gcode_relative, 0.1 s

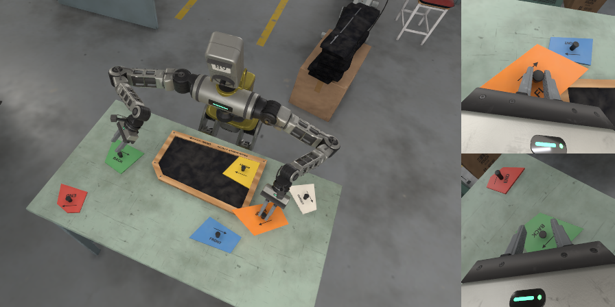R 433 -365 107, 54 -45 -72, -64 -77 0, 50. L 471 356 95, 73 -15 -67, -20 -98 0, 21. Base. Camera 966 324 1293, -51 -15 -85, -38 92 7

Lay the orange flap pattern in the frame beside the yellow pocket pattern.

T2 G91 G1 X-5.6 Y-13.6 Z0.0 A0.1 B0.0 C-3.9 S0.5
